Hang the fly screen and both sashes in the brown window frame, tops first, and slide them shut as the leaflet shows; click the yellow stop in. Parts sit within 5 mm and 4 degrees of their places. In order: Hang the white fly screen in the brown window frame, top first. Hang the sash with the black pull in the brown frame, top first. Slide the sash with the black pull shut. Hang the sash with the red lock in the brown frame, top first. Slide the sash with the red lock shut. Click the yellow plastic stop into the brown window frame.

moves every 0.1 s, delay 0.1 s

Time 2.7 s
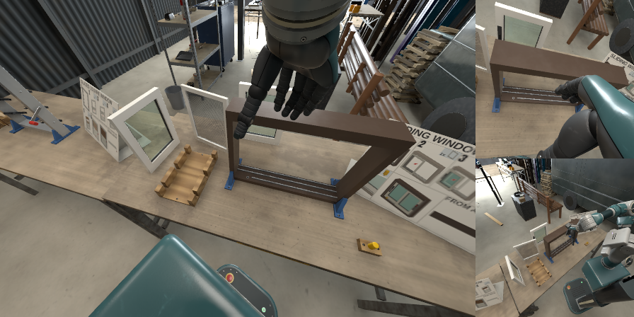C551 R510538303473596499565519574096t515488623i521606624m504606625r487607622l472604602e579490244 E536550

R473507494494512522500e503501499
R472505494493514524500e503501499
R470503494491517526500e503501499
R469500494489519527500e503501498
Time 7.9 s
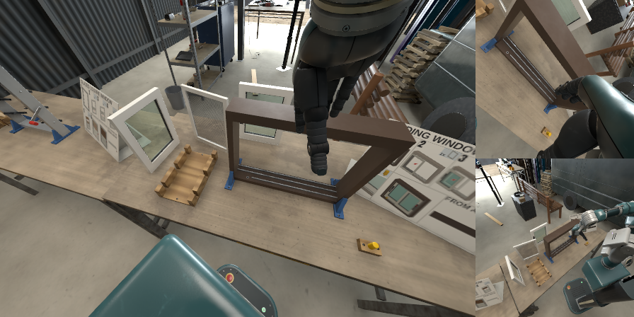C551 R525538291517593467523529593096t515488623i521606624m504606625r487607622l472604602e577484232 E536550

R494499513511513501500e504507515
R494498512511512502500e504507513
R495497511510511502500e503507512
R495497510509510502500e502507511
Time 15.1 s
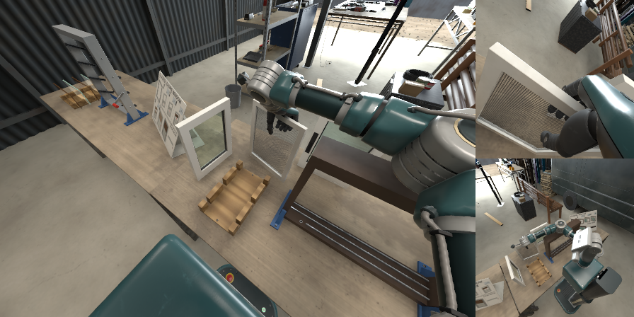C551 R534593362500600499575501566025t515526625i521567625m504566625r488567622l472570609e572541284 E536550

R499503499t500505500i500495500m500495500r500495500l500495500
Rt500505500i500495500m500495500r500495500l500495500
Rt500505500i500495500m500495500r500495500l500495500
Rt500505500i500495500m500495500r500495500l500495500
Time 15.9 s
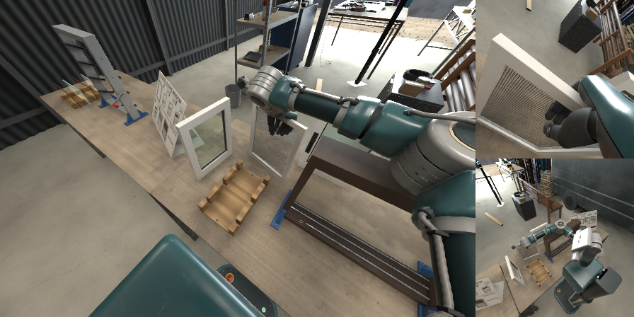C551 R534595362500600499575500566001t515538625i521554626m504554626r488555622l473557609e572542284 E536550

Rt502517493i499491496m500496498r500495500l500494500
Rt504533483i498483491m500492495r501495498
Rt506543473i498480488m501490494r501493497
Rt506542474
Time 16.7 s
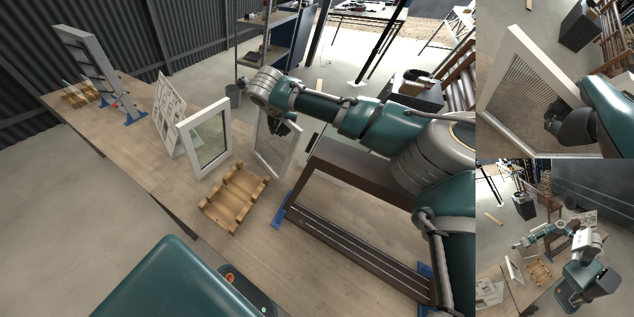C551 R534595362500600499575500566000t517542624i522553626m505551624r488548621l473548608e572542284 E536550

hold
hold
hold
R500498499
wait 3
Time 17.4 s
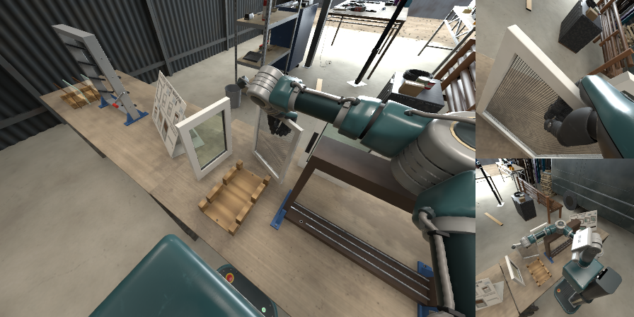C551 R534594362500600500575500566000t517542624i522553626m505551624r488548621l473548608e573541284 E536550

R499495499
R499490499
R499486499t503539476r500497499
R499485499
R499485499
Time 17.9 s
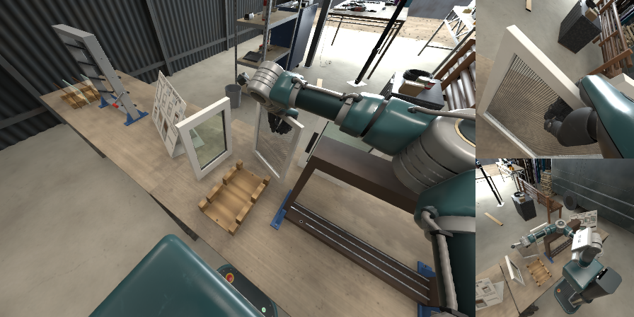C551 R534592361500600499575500566000t517542624i522553626m505551624r488548621l473548608e572540284 E536550

R499486499
hold
R500496499
hold
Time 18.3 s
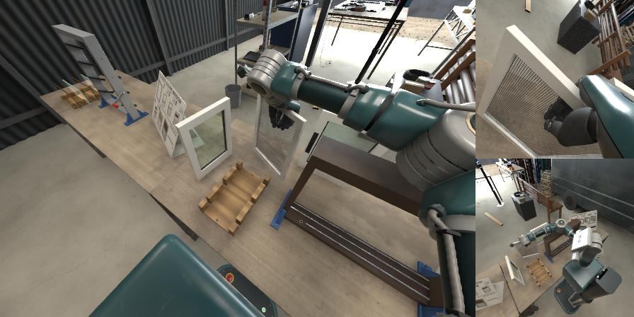C551 R534587361500600499576500566000t517542624i522553626m505551624r487548621l473548608e572538283 E536550

hold
R493484492
R486468484499499501500
R481455477499498501500e498468492
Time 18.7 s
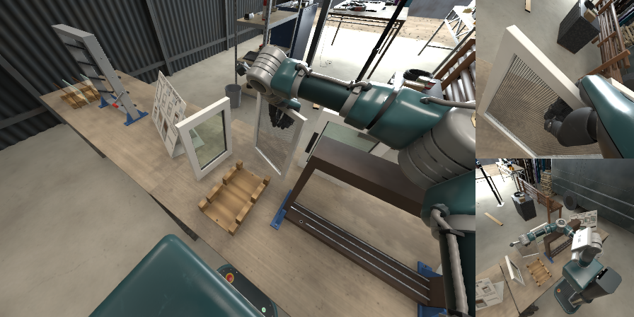C551 R532583360500600499575501566000t517542624i522553626m505551624r487548621l473548608e572537283 E536550

R481453474498497501500e496458488
R482451473498497501500t503539477i497472485r501496498e495453484
R483451472498497502500e494453481
R484451471498497502500e494454478
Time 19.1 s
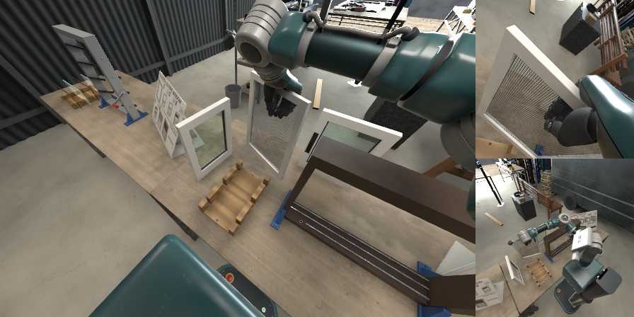C551 R525565350498600497573503568000t516542624i521553626m505550624r488548621l473548608e571522279 E536550

R486452470498497502500e493455474
R487452468498497502500e496463475
R489453467498496502500e500472477
R493454465498496502500e504478477
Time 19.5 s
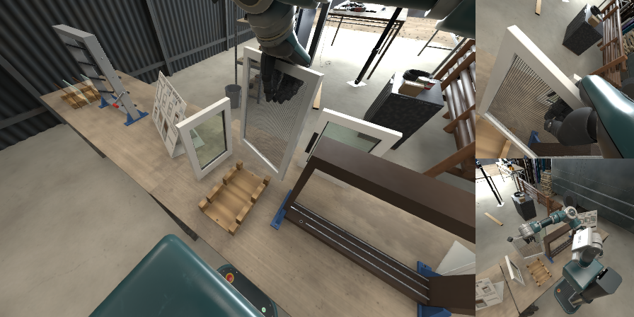C551 R520544336495600495569507572000t516542624i521553626m505550624r488547621l473548608e569502267 E536550

R496456463498496502500e503473471
R499457460499495502500e505472466
R502459458499495502500e507472460
R508463457499494502500t502539476i497472484r501497499e512478458
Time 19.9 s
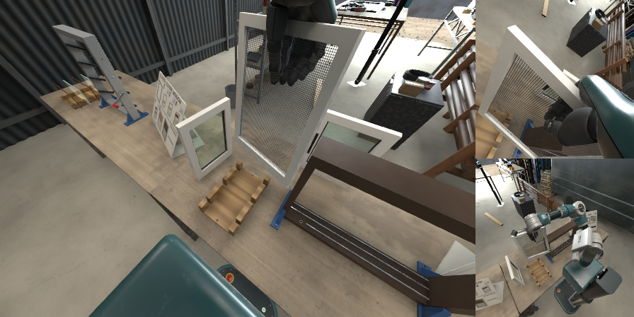C551 R519529323493600493565510576000t516542624i521553626m505550624r488547621l473548608e570494258 E536550

R514466457499494501500e514480453
R521470456500493501500e521489454
R526473457501493500500e527497457
R529472462503492499500e529504462
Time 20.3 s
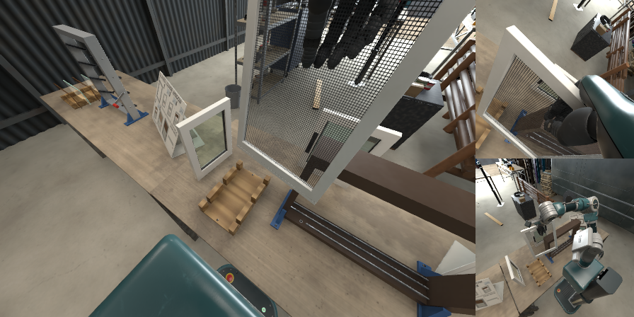C551 R525516306492599492558511581000t516541624i522553626m505550624r488548621l473548608e576486240 E536550

R529470470504491497500e524506468
R517464485505491496500e510501480
R504463499506492495500e496495492
R496474505
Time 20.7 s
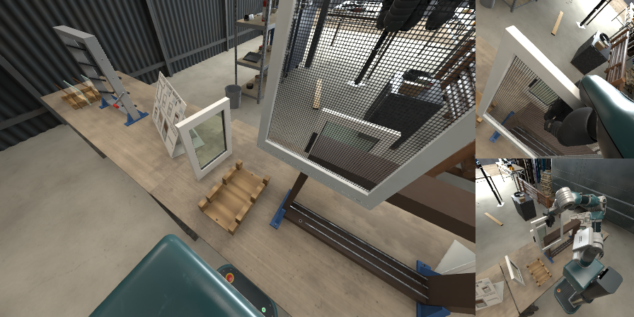C551 R535503296496600498548503588000t516541624i522553626m505550624r488548621l473548608e584487227 E536550

R496489503
hold
hold
hold
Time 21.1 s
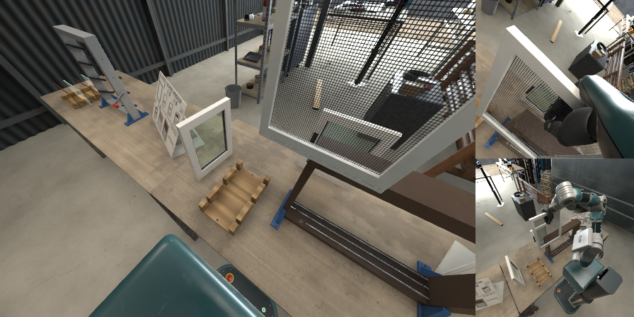C551 R535499297499600500546500589000t516541624i522553626m505550624r488548622l473548608e583486227 E536550

hold
hold
R496500501
R496500501
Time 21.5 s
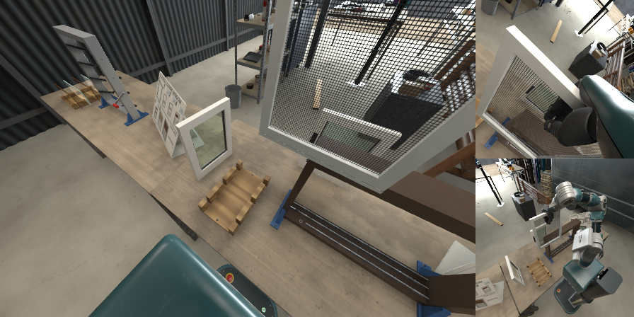C551 R535499297499600500546500589000t516541624i522553626m505550624r488548622l473548608e582486227 E536550

hold
hold
Rt501539477i497472484
hold
B499500499
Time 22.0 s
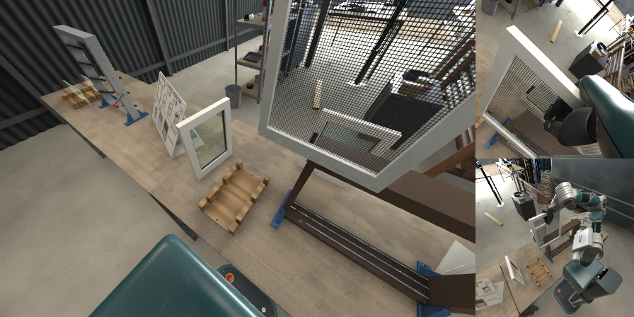C551 R535499298499600500546500589000t516541624i522553626m505550624r488548622l473548608e582486227 E536550

B494499491
B485498475
B474497456
B465496440
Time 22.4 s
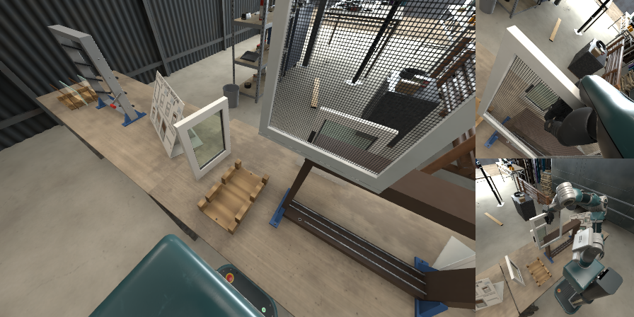C551 R534499297499600500546501589000t516541624i521553626m505550624r488547621l473548608e581485222 E536550

B459495431
B457495428
B459496431
B464497439
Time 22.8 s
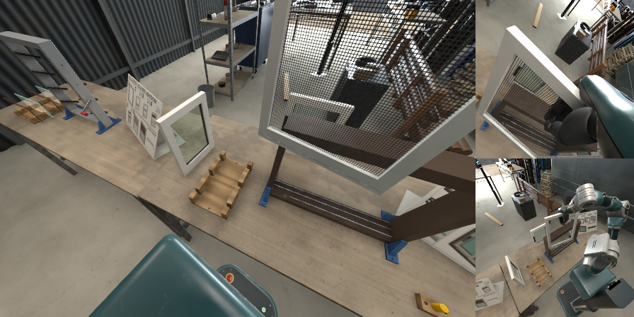C551 R534499297499600501546500589000t516541624i521553626m505550624r488547621l473548608e582485227 E536550

B472497452
B483498470
hold
hold
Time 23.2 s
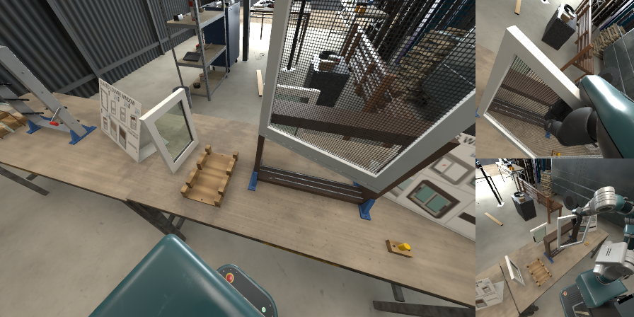C550 R534499298499600501546500589000t516541624i521553626m505550624r488547621l473548608e583486229 E536550

hold
hold
hold
hold
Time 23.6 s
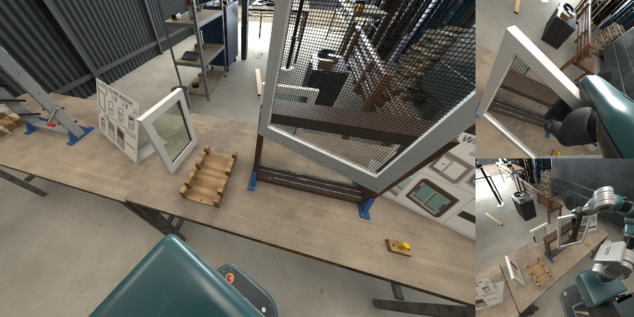C551 R535499298499600500546501589000t516541624i521553626m505550624r488547621l473548608e582486227 E536550

hold
hold
hold
hold
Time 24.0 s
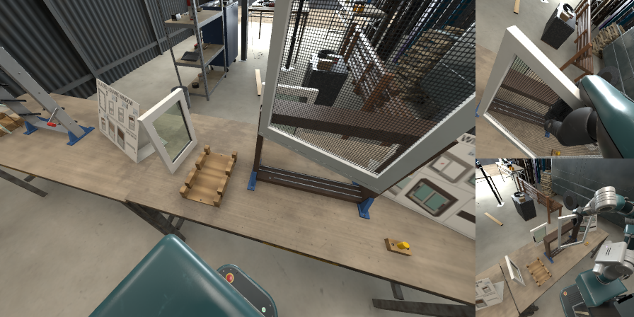C551 R535499298499600500546500589000t516541624i521553626m505550624r488547621l473548608e582486227 E536550

R498516502500498500500
R498534505500495500500
R500548508500493500500
R500550508501492500500e522520503
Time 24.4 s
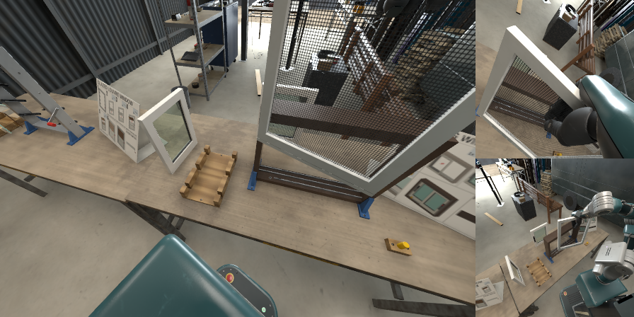C551 R535506299499600500543500590000t516541624i521553626m505550624r488547621l473548608e585488228 E536550

R500552507501492500500e521520502
R499551506501493500500
R500551506500493500500
R500552506500493501500
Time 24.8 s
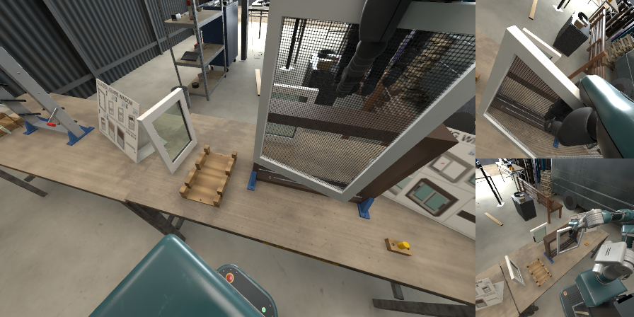C551 R535526302499600501533499594000t516541624i521553626m505550624r488547621l473548608e593496230 E536550

R500552506500493501500
R499552506501493500500e515522507
R499551506501493500500e513521508
R498551506501493500500t501538477i497471483e512522510
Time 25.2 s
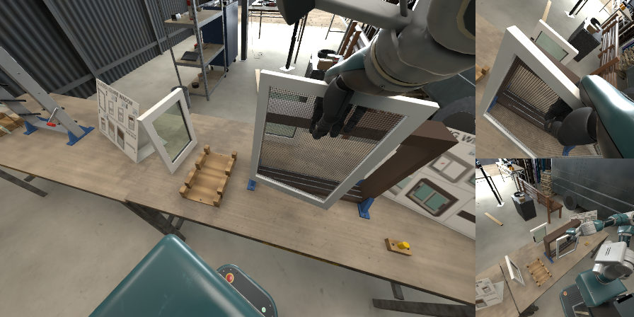C551 R535550305498600501523499597000t516541624i521553626m505550624r488547621l473548608e601507234 E536550

R498551507500494500500e511524513
R498552507500494500500e509525514
R498552507500495500500
R497551507501495500500
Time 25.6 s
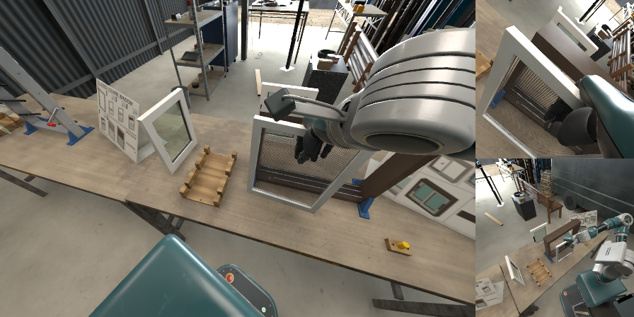C551 R535568307498600501515499599000t516541624i521553626m505550624r488548621l473548608e604514239 E536550

R496548507501495500500
R496542507500496500500
R497526504e501514509
hold
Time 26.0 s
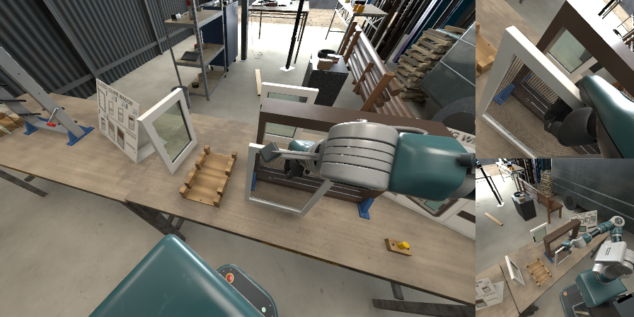C551 R535588310498600501508499600000t516541624i521552626m505550624r488548622l473548608e606525245 E536550

hold
R498498499501500500500
hold
Rm500492496
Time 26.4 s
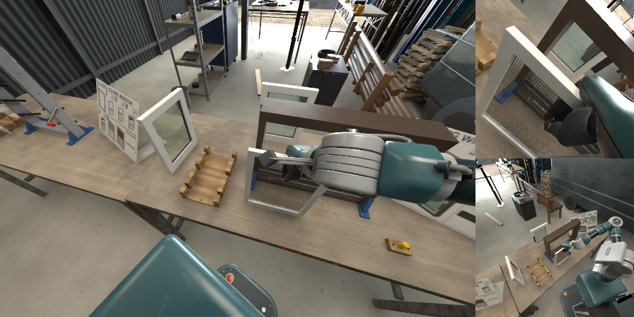C551 R534591311498600502508498600000t516541624i521553626m505550624r488548622l473548608e606526246 E536550

hold
hold
R499499500
R500499500
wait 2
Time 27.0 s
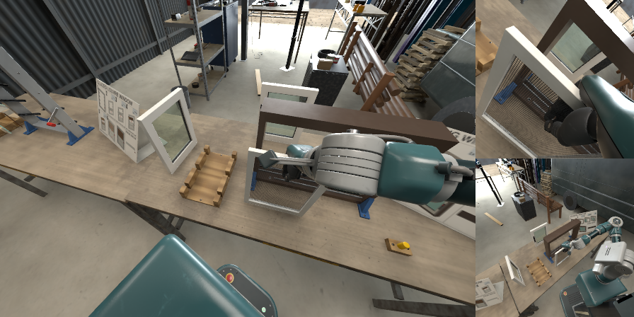C551 R535591311498600502508498600000t516541624i521553626m504550624r488548622l473548608e606526246 E536550

R499499500
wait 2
R498503500
R498506500500500499500
R498509499
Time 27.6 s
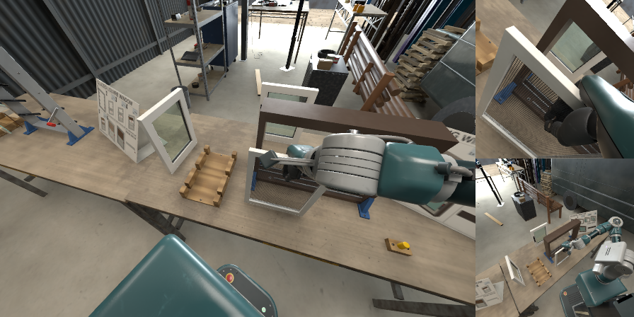C551 R535591311498600502508498600000t516541624i521553626m504550624r488548622l473548608e606527246 E536550

R498507499
R498506499
R498504500
Rt500538478
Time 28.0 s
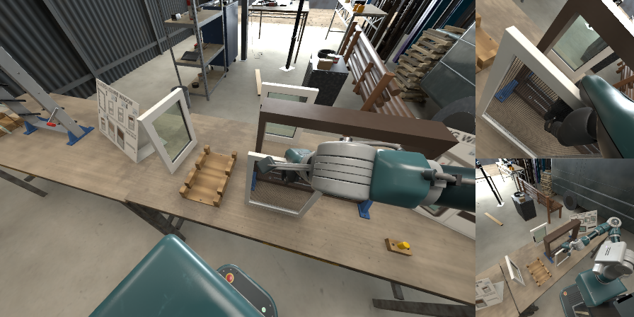C551 R535594311499600502508498600000t516541624i521553626m504550624r488548622l473548608e606528247 E536550

hold
R499500499
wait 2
R499501500t499521491i498484493m500496498r500498499
Rt500499500i500499500m500499500r500499500
Ri500501500m500501500r500501500l500501500
Rt500499500i501502500m500502500r500502500l500502500
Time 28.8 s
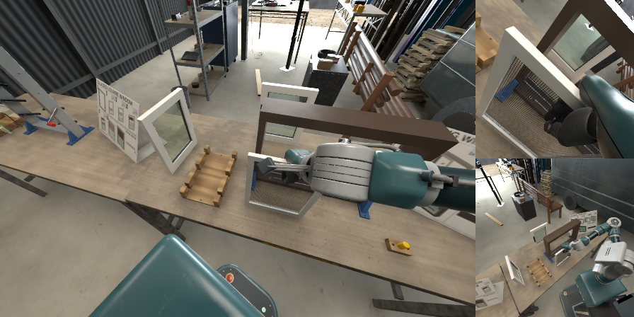C551 R535595311499600502508498600000t516539625i521553626m504551625r488548622l473548608e606529248 E536550

Rt500499500i500502500m500503500r500503500l500503500
Rt500498500i500503500m500503500r500504500l500504500
Rt499492499i500508499m500509500r500511500l498512501
Rt499487499i500512499m500514500r500516501l499516501
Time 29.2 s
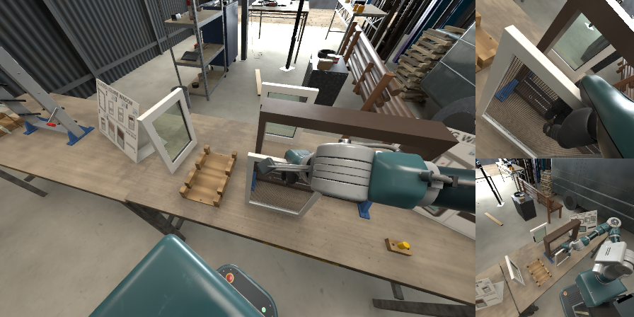C551 R535595311499600502508498600003t516537625i521556626m504554624r488551622l474552608e606529248 E536550

Rt499484500i500516500m500515501r500519500l499517501
Rt500483500i500517500m500517501r500519500l500516501
Rt500483500i500517500m500518500r500519499l500516500
Ri500512500m500514500l500516499
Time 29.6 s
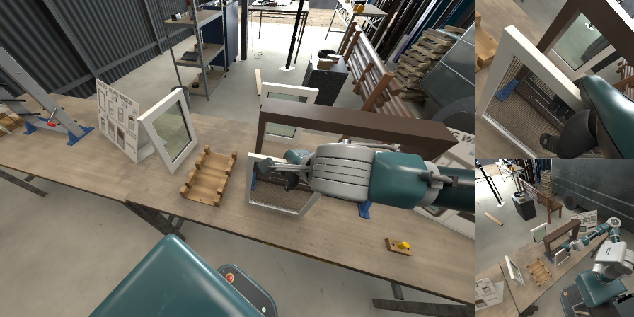C551 R535595311499600502508498600039t515519624i521575626m504573625r488574622l472573610e606529248 E536550

Rt500493500r500508500
hold
Rl500502500
hold
hold
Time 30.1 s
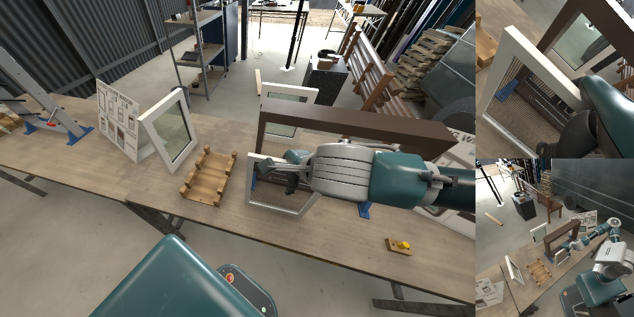C551 R535595311499600502508498600059t515509624i521584626m504584625r488585622l472587609e606529248 E536550

hold
R498496500500505499500
R498491500499510499500
R498486500499512499500
R499483499498511500500
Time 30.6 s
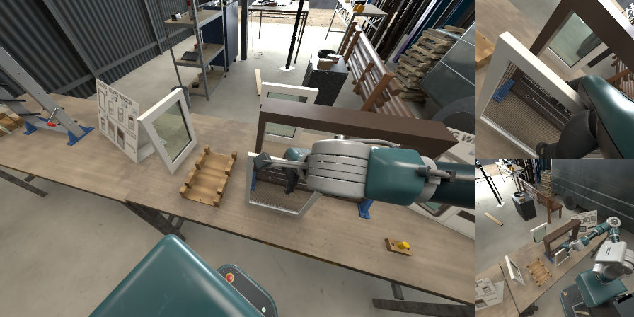C551 R535593311499600501516499599059t515509624i521584626m504584625r488585622l472587609e605527249 E536550

R502476498499508502500e498485492
R505471498501504504500e506488481
R511469497503501509500e518499466
R517473495504500515500e525511454
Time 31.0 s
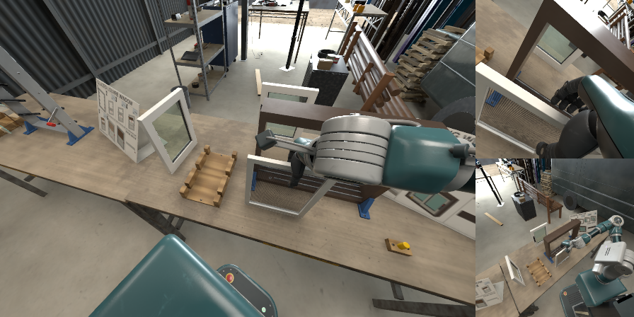C551 R537582310493600502525500597059t515509624i521584626m504584625r488585622l472587609e606522243 E536550

R522476494505500518500
R524479493505500519500
R525484493505500520500
R527490493505500520500
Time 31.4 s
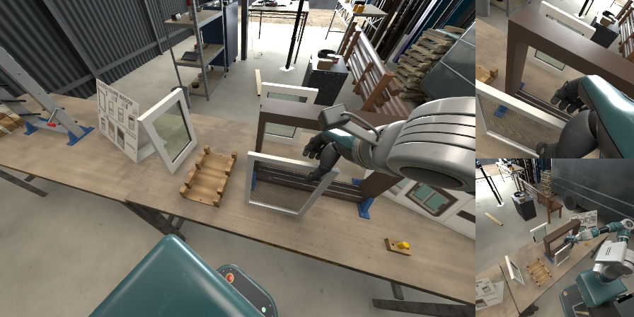C551 R544574308471595508525500597059t515509624i521584626m504584625r488585622l472587609e614528228 E536550

R529494492505500520500
R530496492505500520500
R529499492505500520500
R527503492506500520500
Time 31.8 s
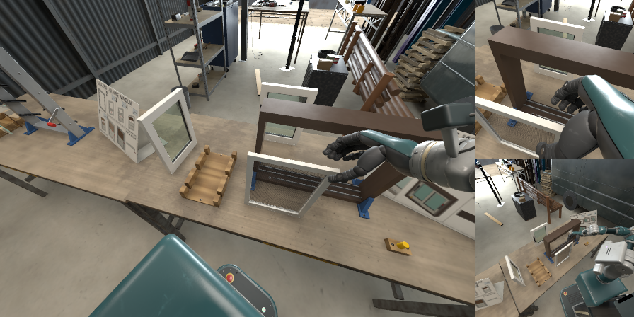C551 R556571305446583514525500597059t515509624i521584626m504584625r488585622l472587609e619541207 E536550

R523514493506500520500
R519525495505500520500
R516534496505500520500
R515536496505500520500
